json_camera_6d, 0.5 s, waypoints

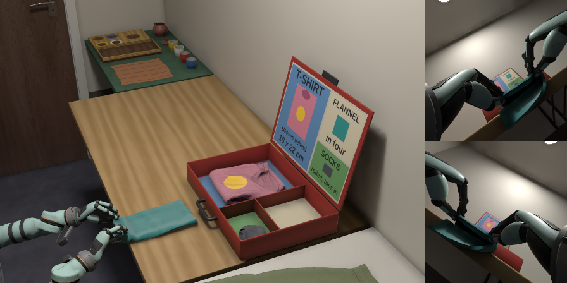R -267 277 1655, 65 -3 76, 31 -90 -30, 0, tips 14 37 105, 19 44 106, 4 54 102. L -300 233 1728, 94 32 15, -35 84 41, 0, tips 12 -30 104, 18 -41 105, 4 -41 105. Base. Camera 1882, -2 -86 -51
{"right": {"position": [-0.267, 0.277, 1.655], "rotation": [-0.694, -0.431, 0.577, 0.308, -0.902, -0.304], "gripper": 0.000, "thumb": [0.014, 0.037, 0.105], "index": [0.019, 0.044, 0.106], "middle": [0.004, 0.054, 0.102]}, "left": {"position": [-0.300, 0.233, 1.728], "rotation": [-0.001, 0.437, -0.899, -0.353, 0.841, 0.409], "gripper": 0.000, "thumb": [0.012, -0.030, 0.104], "index": [0.018, -0.041, 0.105], "middle": [0.004, -0.041, 0.105]}, "base": [0.000, 0.000, 0.000]}

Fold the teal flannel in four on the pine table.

{"right": {"position": [-0.266, 0.276, 1.656], "rotation": [-0.694, -0.431, 0.577, 0.308, -0.902, -0.304], "gripper": 0.000, "thumb": [0.019, 0.076, 0.080], "index": [0.013, 0.013, 0.087], "middle": [0.004, 0.054, 0.102]}, "left": {"position": [-0.299, 0.232, 1.731], "rotation": [0.003, 0.437, -0.899, -0.350, 0.843, 0.409], "gripper": 0.000, "thumb": [0.017, -0.062, 0.087], "index": [0.015, -0.022, 0.093], "middle": [0.004, -0.032, 0.099]}, "base": [0.000, 0.000, 0.000]}
